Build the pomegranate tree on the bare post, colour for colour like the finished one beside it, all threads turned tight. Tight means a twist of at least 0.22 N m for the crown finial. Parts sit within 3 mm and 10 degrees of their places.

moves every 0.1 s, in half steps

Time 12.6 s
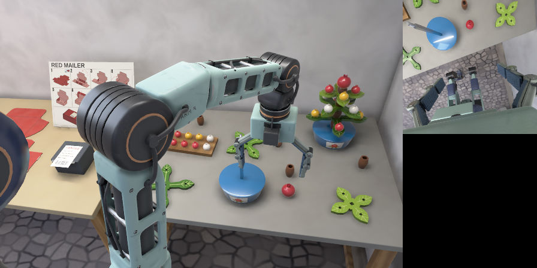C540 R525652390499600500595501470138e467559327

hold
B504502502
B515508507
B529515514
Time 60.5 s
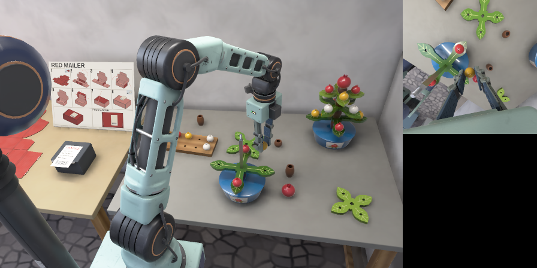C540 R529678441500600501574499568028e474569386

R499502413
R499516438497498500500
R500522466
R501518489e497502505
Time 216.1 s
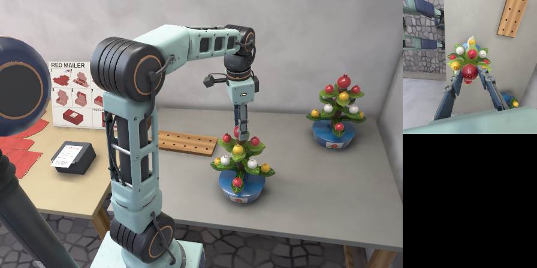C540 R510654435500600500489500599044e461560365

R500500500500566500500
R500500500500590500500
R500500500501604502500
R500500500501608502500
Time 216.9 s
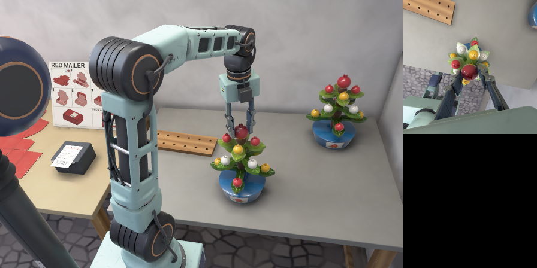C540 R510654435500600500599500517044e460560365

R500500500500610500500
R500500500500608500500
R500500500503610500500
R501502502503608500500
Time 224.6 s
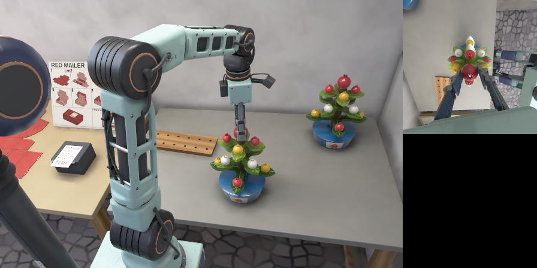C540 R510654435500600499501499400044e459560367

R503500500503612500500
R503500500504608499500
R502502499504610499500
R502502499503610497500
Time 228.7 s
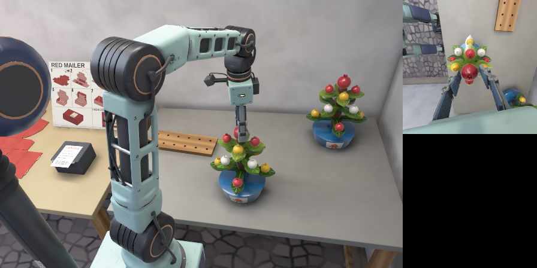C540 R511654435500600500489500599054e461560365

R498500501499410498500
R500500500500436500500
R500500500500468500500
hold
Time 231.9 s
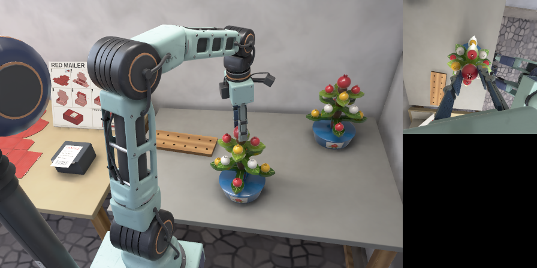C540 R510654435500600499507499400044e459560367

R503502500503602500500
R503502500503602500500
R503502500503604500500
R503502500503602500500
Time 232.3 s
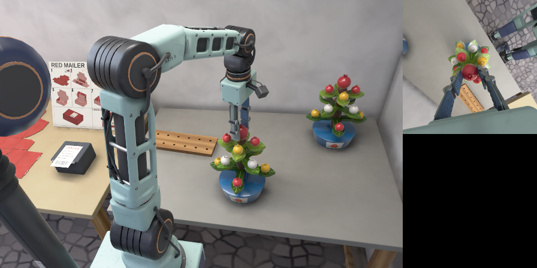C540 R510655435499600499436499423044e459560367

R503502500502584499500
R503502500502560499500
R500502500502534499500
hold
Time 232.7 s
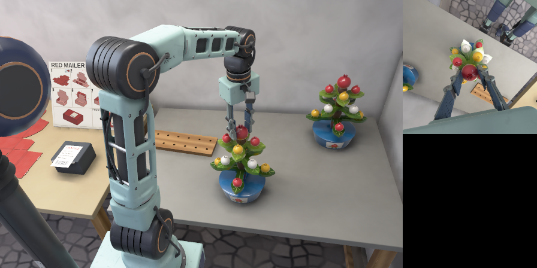C540 R510655435500600500413500450043e459560367

hold
R501502502500520500500
R501502502500538500500
R501502502500540500500
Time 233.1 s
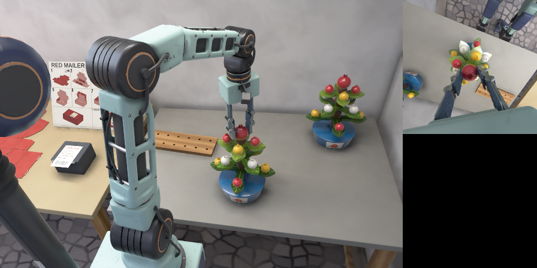C540 R510655435500600500406500465043e459560367

R501502502500532500500
R501502502500522500500
hold
hold
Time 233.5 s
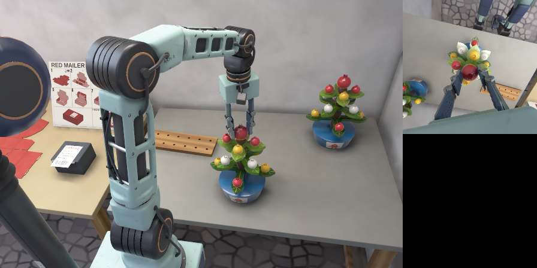C540 R510655435500600500403500474043e458560368

R500502500500506500527
hold
hold
hold
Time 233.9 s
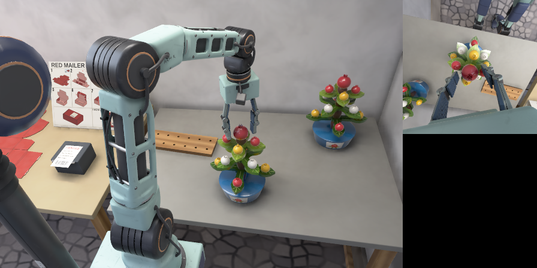C540 R510655435500600500403500477070e458560368

hold
hold
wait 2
Re494500505
hold
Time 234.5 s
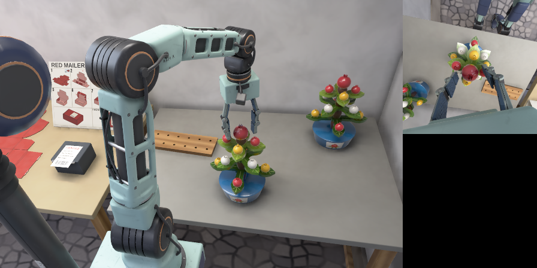C540 R510655435500600500403500477070e458560368

Re488502510
hold
Re485502513
hold
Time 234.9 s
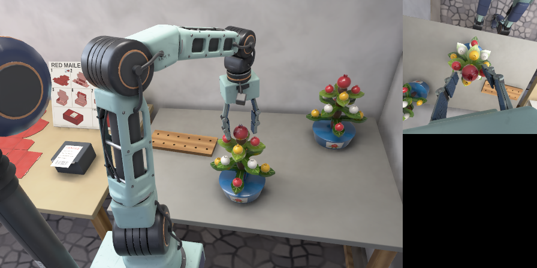C540 R510655435500600500403500477070e456560370

R498502501e483502514
R502492499500500500500e485502510
R500468500e492500497
R498444494
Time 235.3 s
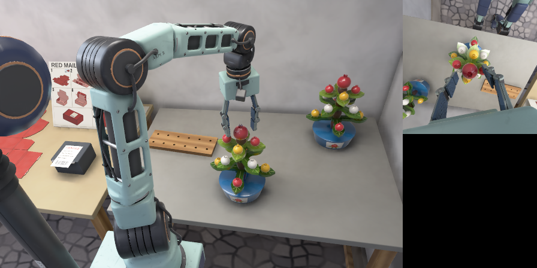C540 R510650435500600500403500477070e453561371

R490426482
R475422466
R460430442
R451446428
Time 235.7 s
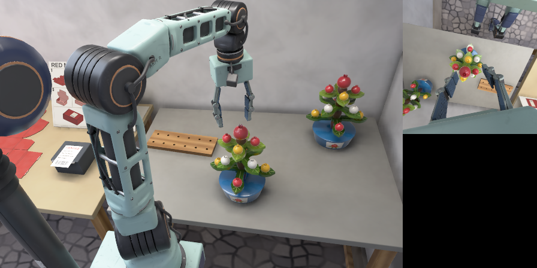C540 R505636428501600500403501477070e455558355

R455464433
R464478449
R477488467
R488496484
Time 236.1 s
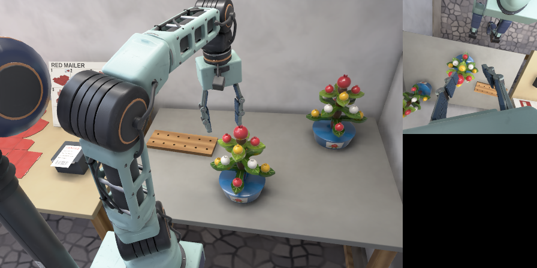C540 R497630416501600500403501477070e459559336

R496500495
hold
hold
hold
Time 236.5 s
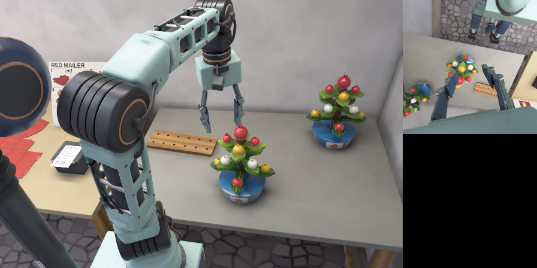C540 R497630416500600500403500477070e459559335

hold
hold
hold
hold
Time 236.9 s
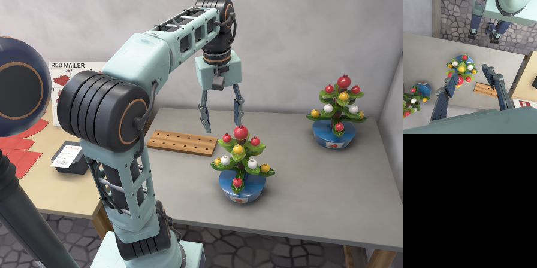C540 R497630416500600500403500477070e459559336

done
